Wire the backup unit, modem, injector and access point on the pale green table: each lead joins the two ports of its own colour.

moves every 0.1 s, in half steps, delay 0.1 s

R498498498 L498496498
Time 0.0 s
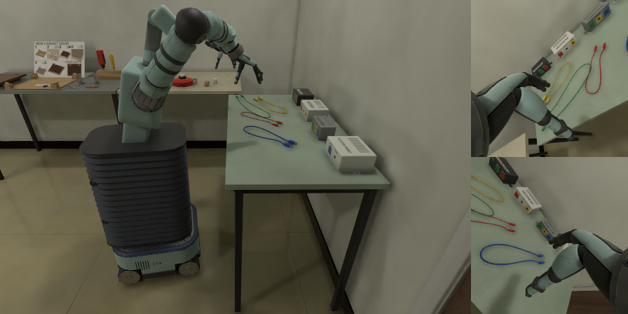C530 R512569531500600500598500518081t513490603i520589604m505590605e468513455 L486573626500600499402500482081t513510603i520411604m505410605e413553672

hold
Li501500500
R498496498 Lm501500500
Li502500500m502500500
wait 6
Ri501500500
Rm501500500
Ri502500500m502500500
hold
hold
hold
hold
hold
R496488498e512506495 L496490498e498490498
R494472498500500498500e521510489 L494474498500500498500e492470496
R496462496e523504489 L494462496e492460496
R498468496e524502493 L496466496e500462496
R500486498e526514497 L502482498e506476498
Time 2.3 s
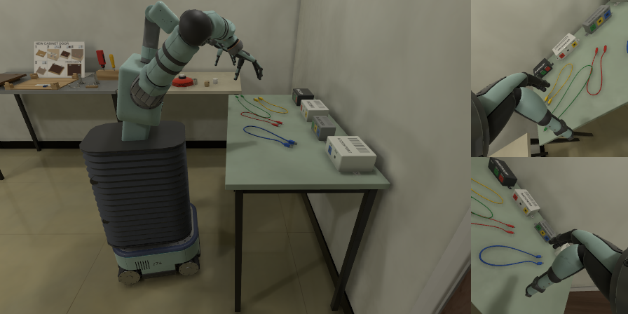C530 R512564531501600500598499517081t513490603i520589604m505590605e471514454 L485568626501600499402500482081t513510603i520411604m505410605e410547671

R504500500500500502500e522520499 L504498500500500502500
R504504500e512516499
hold
hold
hold
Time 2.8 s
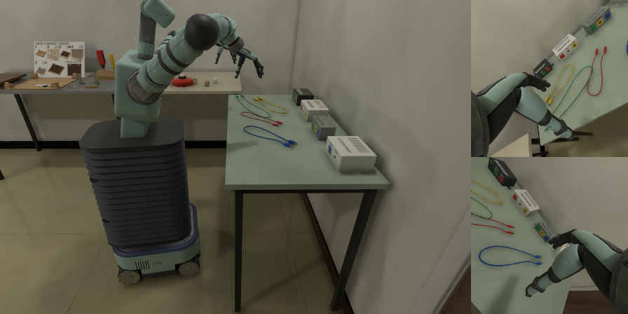C530 R513564531500600500598500517081t513490603i520589604m505590605e475516453 L486567626499600499402499482081t513510603i520411604m505410605e411544671

B503499498
B513498492
B527496484
B539493476
B548491471
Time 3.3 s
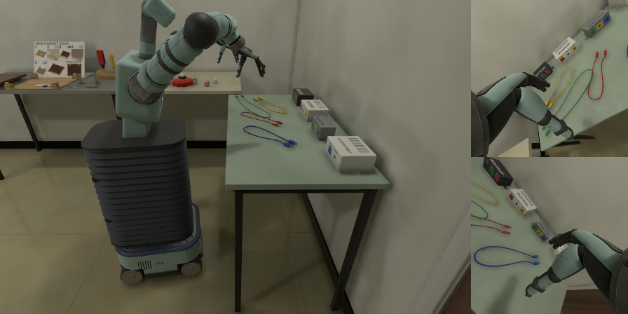C530 R516562528501600500599499515081t513490603i520589604m505590605e479516451 L492566624501600499401500484081t513510603i520411604m505410605e420544671

B552490468
B552490468
B548491470
B540492475
B528494483
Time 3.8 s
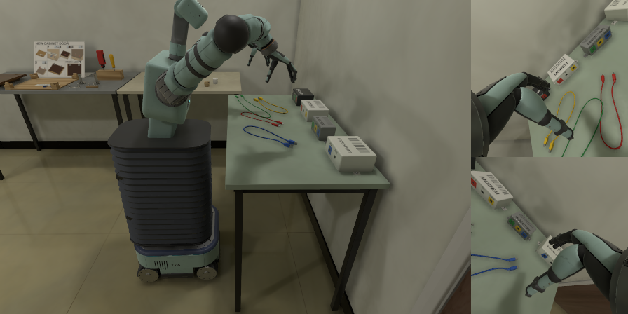C530 R545564512500600500600500503081t513490603i520589604m505590605e496516440 L532567609499600499400499496081t513510603i520411604m505410605e463544665

B514497491
hold
hold
hold
hold
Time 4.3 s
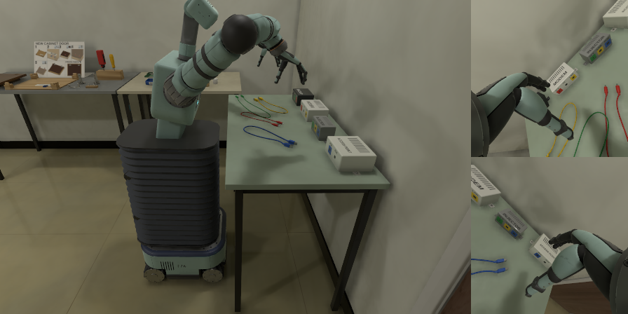C530 R550563506500600500600500500081t513490603i520589604m505590605e500516436 L541566604500600500400500499081t513510603i520411604m505410605e474543662

hold
hold
hold
hold
hold
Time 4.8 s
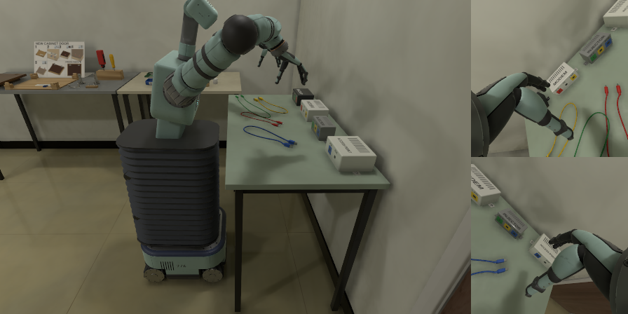C530 R551563506500600500600500500081t513490603i520589604m505590605e500516436 L542567604499600499400499499081t513510603i520411604m505410605e475544662

hold
R500500500
R496502504506502504500
R489506515513504509500
R483512525521504515500e508506502
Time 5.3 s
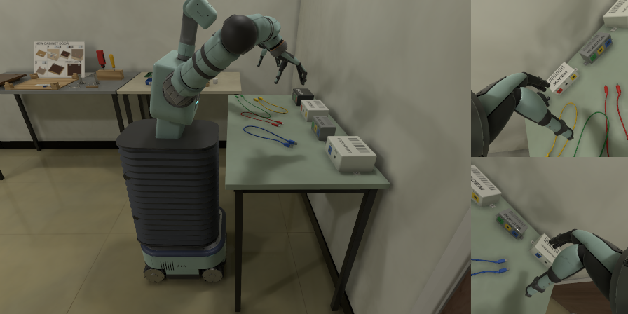C530 R550564507499600502600501499081t513490603i520589604m505590605e500517436 L542567604499600499400499499081t513510603i520411604m505410605e475544662

R478518535529508520500e508508502
R473518546538512528500e512514501
R467516556546518535500e516518501
R462510564553524545500e518520501
R458502572559530555500e520524501
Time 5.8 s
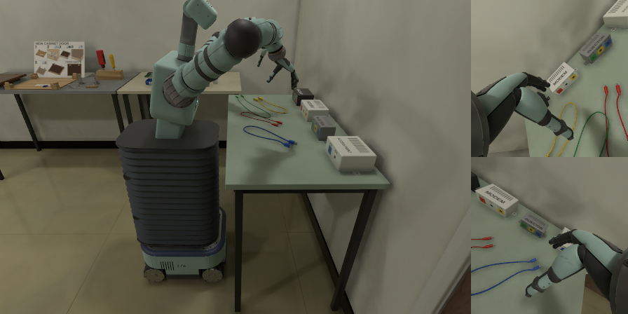C530 R544568520478592533597525493081t513490603i520589604m505590605e503519436 L541567604500600499400500499081t513510603i520411604m505410605e475544662

R460492576566538562500e522530501
R464476578568546574500e522532499
R476460575569552586500e524536499
R496448568570560596500e524540499
R517442557568566608500e524542501
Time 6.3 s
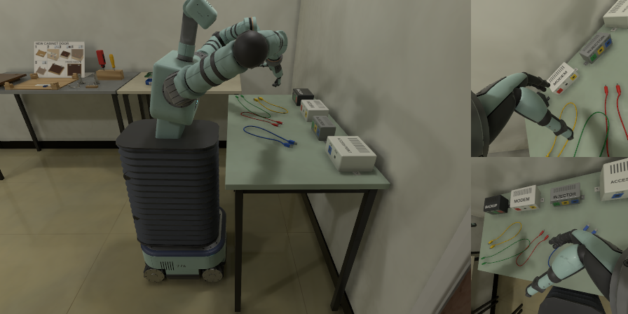C530 R534563543461532586557582495081t513490603i520589604m505590605e509526437 L541567604500600499400500499081t513510603i520411604m505410605e475544662

R540442542567570618500e522544497
R565450524565574629500e522550495
R586470505564576639500e524552497
R599496484560576645500
R606528468558574647500
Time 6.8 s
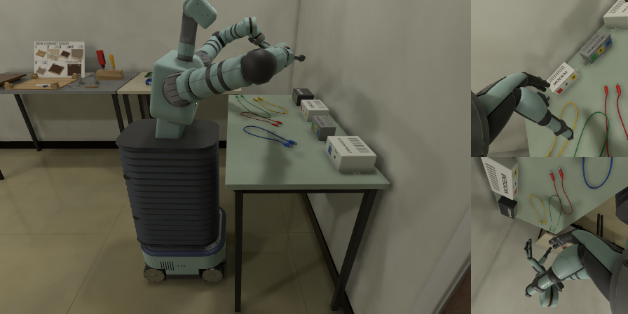C530 R551548553537467587461579547081t513490603i520589604m505590605e514537437 L541567604500600499400500499081t513510603i520411604m505410605e475544662

R602558454556574647500
R585584445554574645500
R565602440550574637500
R541610438543572628500e508558498
R517610439535568618500e504556494
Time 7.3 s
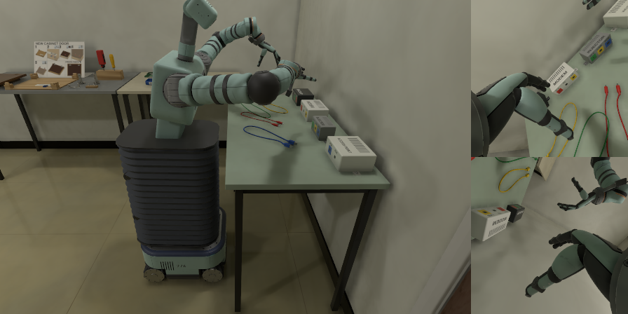C530 R578568539587538531477476594081t513490603i520589604m505590605e518551436 L541567604500600499400500499081t513510603i520411604m505410605e475544662

R495600442526560607500e502552496
R481578447517550591500e498548492
R471552450508536574500e493546490
R463532454503522562500e491544488
R460520458503510552500e489540489
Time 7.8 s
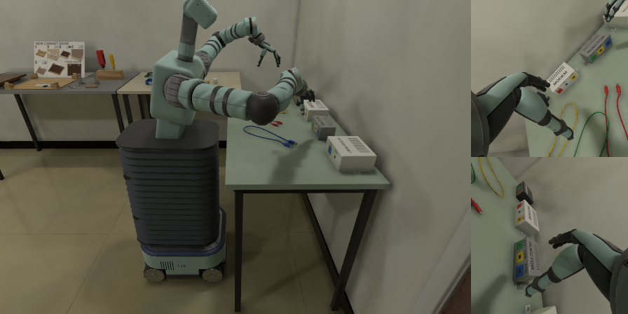C530 R575595523531594512556472578081t513490603i520589604m505590605e517565433 L541567604500600499400500499081t513510603i520411604m505410605e475544662

R460512462502502544500e489536489
R460504466502498538500e489532491
R462500472504496532500e492528492
R469494478503494526500e492520494
R475494483503494518500e494516496
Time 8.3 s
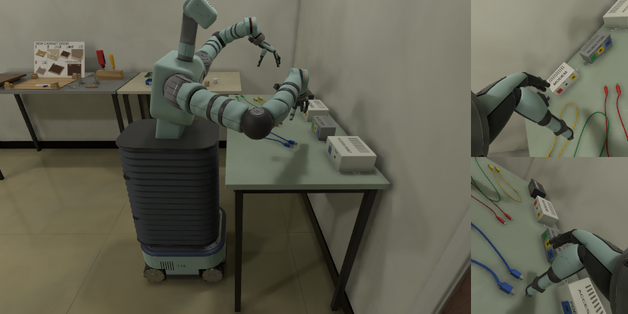C530 R563599514491598515565495576081t513490603i520589604m505590605e513575429 L541567604500600499400500499081t513510603i520411604m505410605e475544662

R481494487503494512500e496512498
R488496493502496508500e500508500
Re502504502
hold
hold
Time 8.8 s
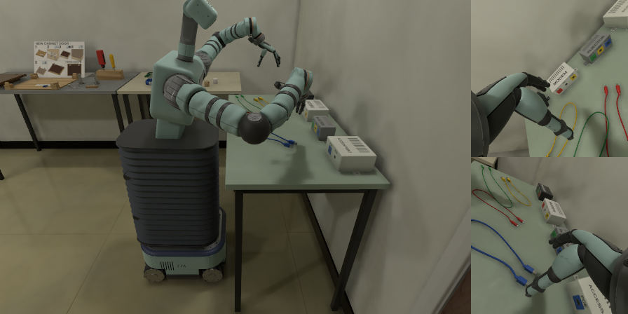C530 R559598511480597517562500578081t513490603i520589604m505590605e512577428 L541567604500600499400500499081t513510603i520411604m505410605e475544662

hold
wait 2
R496496498
R496494498
hold
hold
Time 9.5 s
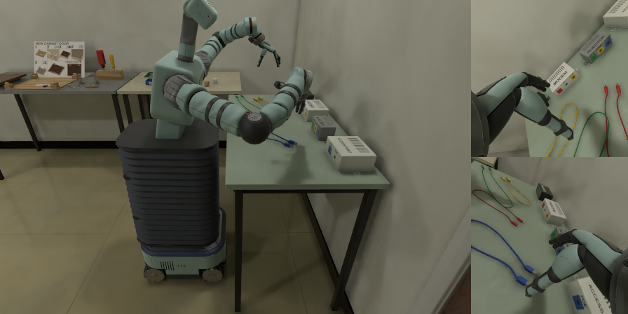C530 R558598511480597516562500578081t513490603i520589604m505590605e512577428 L541567604500600499400500499081t513510603i520411604m505410605e475544662

R498498498
Rt500502501i500495501m500498500 Lt500498501i500505501m500502500
R498508498t500507501i500490501m500492500 L498502502500506504500t500493501i500510501m500508500
R500520496t500512501i500486501m500488500 L498510504502516508500t500488501i500514501m500512500
R504542496t500512501i500488500m500488500 L499520510505530516500t500488501i500512500m500512500
R508562494i500489500m500488500 L497530516507542522500i500511500m500512500
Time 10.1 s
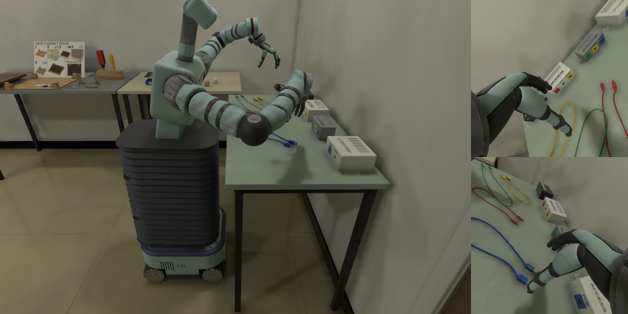C530 R559601510480597517562500578070t513496604i520577606m505581605e512578428 L541569605495600501400495508070t513504604i520423606m505419605e475544662

R508572492t500506499i500489500m500488500 L497538518509552524500t500494499i500511500m500512500
R505570490t500503498i500488500m500488500 L497544520511558521500t500497498i500512500m500512500
R504552494t500507499i500489500m500488500 L495544520511560513500t500493499i500511500m500512500
R502532496t500511500i500495500m500493500 L493544522508560508500t500489500i500505500m500507500
R500514496t500512500i500496500m500495500 L491544523504560500500t500488500i500504500m500505500
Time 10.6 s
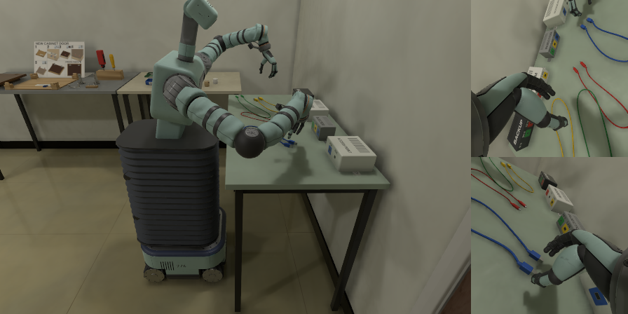C530 R561619509480596517562500578042t513508604i520561606m505563605e509589428 L540581611482597517420475555042t513492604i520439606m505437605e476549663

R498502498498500500500t500507500i500499500m500499500 L489544523500560492500t500493500i500501500m500501500
Rt500502499i500496499m500496499 L489544525493560488500t500498499i500504499m500504499
Rt500501500i500499500m500498500 L489542527485560485500t500499500i500501500m500502500
Rm500499500 L491540525479558485500m500501500
Rt500507499i500498499m500498499 L493536522477552487500t500493499i500502499m500502499
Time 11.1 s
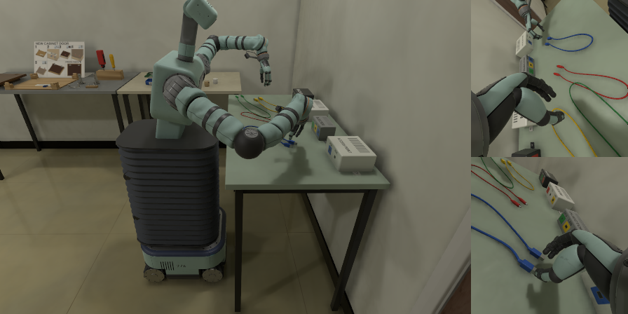C530 R561620508480597516562501578029t513516604i520558605m505559605e508589428 L539594618501599515461487591030t513484604i520442605m505441605e467549665

Rt500501500i500501500m500499500 L495526518481538491500t500499500i500499500m500501500
Rt500503500i500499500 L495516512488524495500t500497500i500501500
Rt500507499i500498500m500497500 L494506504496512496500t500493499i500502500m500503500
Rt500501500i500501500m501500500 L494500500500504498500t500499500i500499500m500500501
Rm500501500 Lm500499500
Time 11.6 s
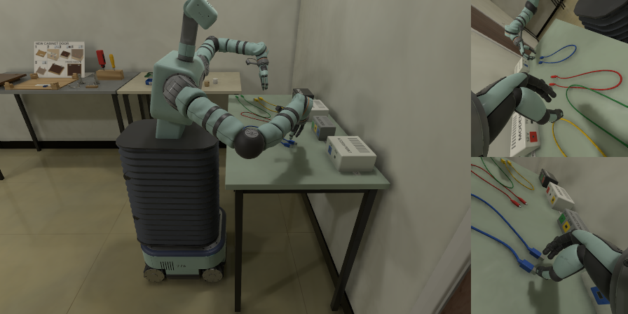C530 R561620508479597516562501578022t513522604i520556605m505557605e508589428 L539600621510599501485500599022t513478604i520444605m505443605e465550666

hold
L498496498
hold
R496500500t500501500m500499500
R494506502t500506499i500497499m500497499
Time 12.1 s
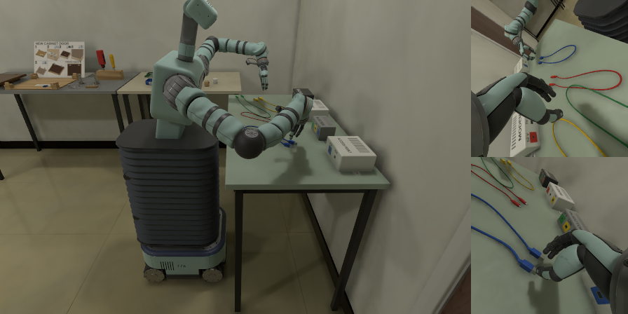C530 R561621508480597516562501578025t513521604i520558605m505558605e508589428 L539600621510599501485500599025t513479604i520442605m505442605e465550666

R488516505502502500500t500501500i500499500m500499500
R484528507t500507499i500497500m500497499
R482532507t500497501i500501501m500501501
R484530507
R490522505500502498500t500496501
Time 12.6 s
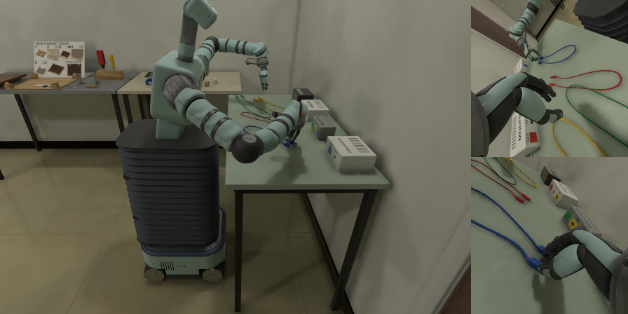C530 R558627510480596517563500578020t513524604i520557605m505556605e507593428 L539600621510599501485500599026t513479604i520442605m505442605e465550666

R496516500
R498512498
R498508498
R498508498
hold
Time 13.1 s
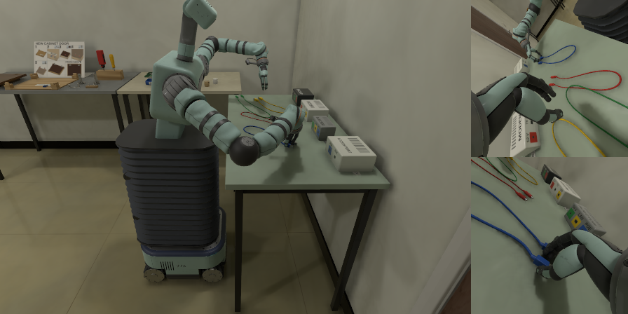C530 R557631511481597517564499577023t513521605i520558606m505557605e505596428 L539599621510599501485500599026t513479604i520442605m505442605e465550666

hold
R498500498
R496496496m500502501
R496496496
hold
R498498498
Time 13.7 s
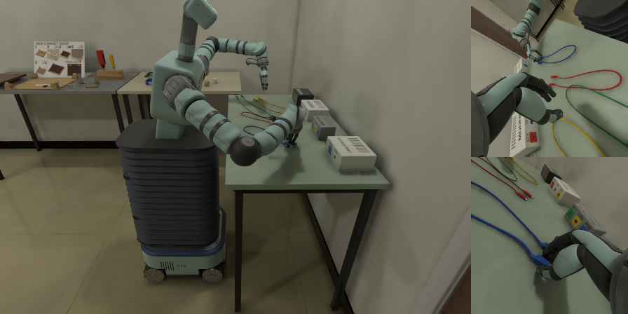C530 R557631511481597517564499577024t513521605i520558606m506558606e505596428 L539600621510600501485500599026t513479604i520442605m505442605e465551666

hold
Rt500506500i500494500m500494500
hold
Ri500494500m500494500
Rt500505500i500494500m500494500
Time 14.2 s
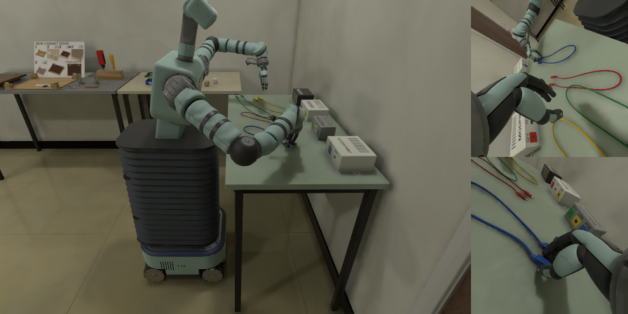C530 R557631510481597517564499577017t513525605i520554606m506555606e505596428 L539600621510599501485500599026t513479604i520442605m505442605e465550666

Rt500505500i500494500m500494500
Rt500503500m500494500
Rt500504499i500497499m500498499
Rt501511496i499495497m499496497
Rt502517494i498493497m499494496
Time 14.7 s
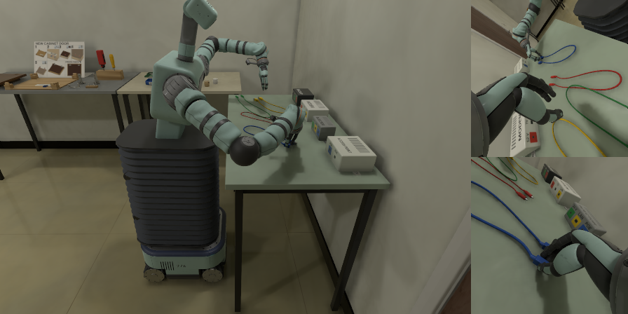C530 R557631510481597517564500577010t513526605i520549606m506549606e505596428 L539600621510599501485500599026t513479604i520442605m505442605e465550666

Rt502519493i498492497m499492496
Ri498491497
Rt502517494
hold
hold
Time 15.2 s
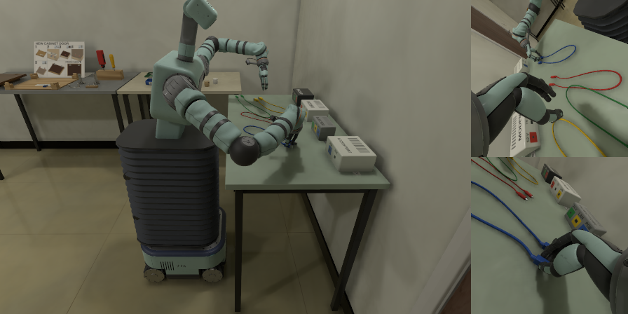C530 R557631510480597517564500577008t513529605i520549606m505549605e505596428 L539600621510599501485500599026t513479604i520442605m505442605e465550666

R498488498 L495498486506504500500t500502500i500499500m500499500
R498474498 L494498468512510497500
R498456498500500502500 L495500440522518495500
R496440498496504504500 L493502414532526494500
R492438496489510511500 L494502396535530490500
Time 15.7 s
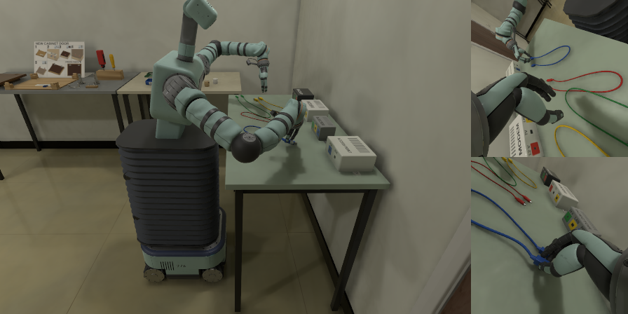C530 R557624510480597516564501577008t513529605i520549606m505549605e506593428 L538600612513598513496488599028t513481604i520441605m505441605e469556666

R488444493481518517500 L494502388537534486500
R483458489475526525500 L492502384537538484500
R481470487472530532500 L490502384535538482500
R481478487472530536500 L490502386533538480500
R481484489476528533500 L490502386529540478500
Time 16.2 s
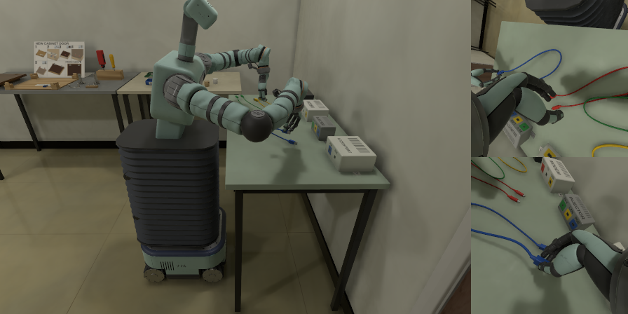C530 R553613508460592502575531558008t513529605i520549606m505549605e513576429 L537602582535585538523452585028t513481604i520441605m505441605e500566652

R486488493483520523500 L488504387525542479500
R490490497491512515500 L488504389521542479500
L488504391517542479500e560508384
R498496498498500502500 L488504391515542479500e546514383
L488504393513542479500e534518388
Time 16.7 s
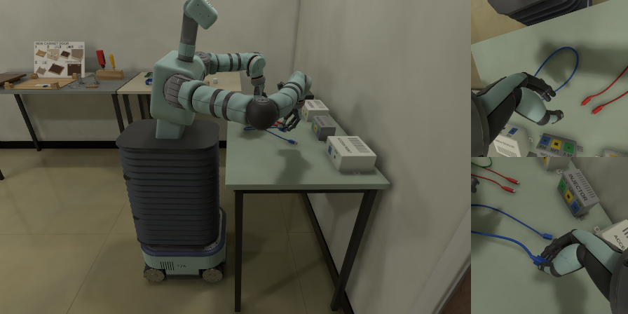C530 R550611506446584499575549543008t513529605i520549606m505549605e517568433 L536603551566566536539429558028t513481604i520441605m505441605e524565621

L490506394509544481500
L492506394507544484500
R498496502 L492504396505542482500
L493504404503540484500e496544422
L493504416501538486500e491550438
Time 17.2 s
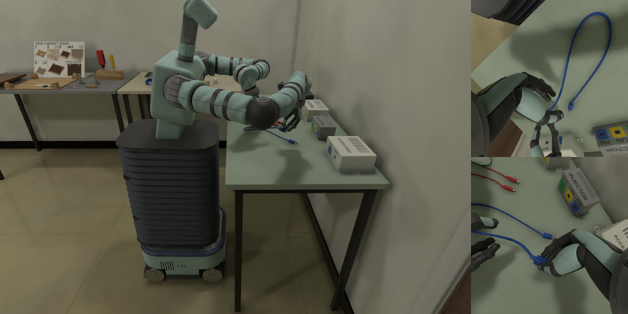C530 R550611506445584498575550543008t513529605i520549606m505549605e517567433 L535605520587549510543416533028t513481604i520441605m505441605e529568591

L495502442501528490500e490538461
L496500466500516494500
L497498486498508498500
hold
hold
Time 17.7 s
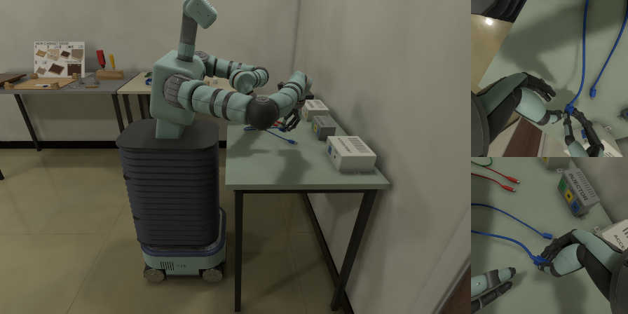C530 R550611506446584498575550543008t513529605i520549606m505549605e517567433 L534605508590543494543413524028t513481604i520441605m505441605e528575580

hold
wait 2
R496498504 L496494504
hold
hold
R498496502
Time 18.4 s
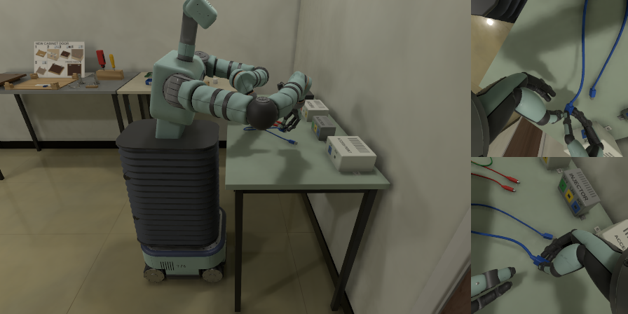C530 R550611506446584498575550543008t513529605i520549606m505549605e517567433 L534605508590543494543413525028t513481604i520441605m505441605e528575580

hold
L502500502
L506502500500498500500
L514508499502494500500
L524516497502490500500
L530520496502490500500
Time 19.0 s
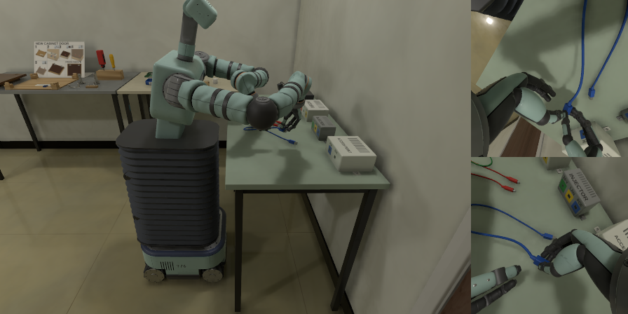C530 R550611506446584498575550543008t513529605i520549606m505549605e517567433 L536607508590543496543413525028t513481604i520441605m505441605e527576580

L532518498502492500500
L528514500502494500500
L520510503
L514504503
Rt501517494m500493497 L508500502
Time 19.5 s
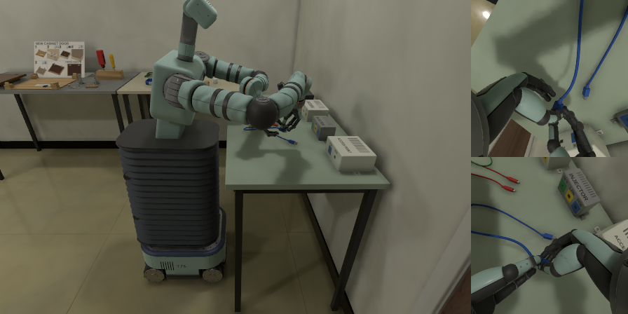C530 R550611506446584498575550543008t513529605i520549606m505549605e517567433 L544612507590544504541413526028t513481604i520441605m505441605e527580579

L504500502
hold
hold
Lt500498500i500502500m500502500
Lt500496500i500504500m500505500
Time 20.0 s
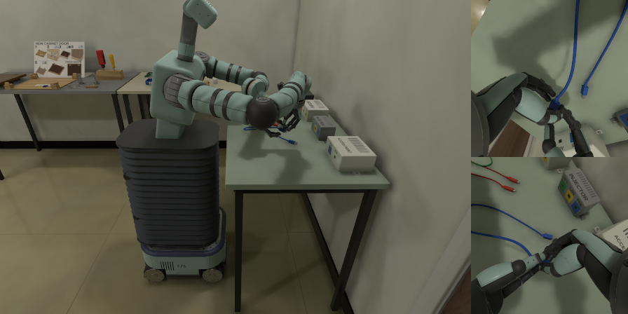C530 R550611506446584498575550543008t512529605i520549605m506549605e517567433 L546613507590544503541413526028t513481604i520441605m505441605e526581580

Li500504500
Lt500496500i500504500m500505500
Lt500497500i500504500m500505500
Lt500497500i500504500m500505500
Lt500497500i500505500m500505500
